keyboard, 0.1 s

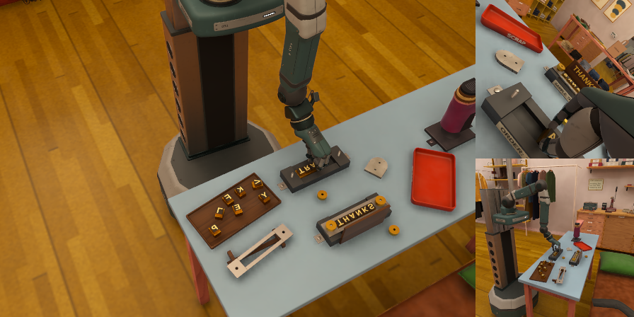R 214 1130 817, -1 100 -1, 59 0 -81, 7, tips 15 31 124, 16 63 126, 6 43 68. Camera 1894, -1 80 59, 100 1 0

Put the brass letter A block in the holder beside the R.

> r1 x1 thumb 0 -3 1 index 0 3 1
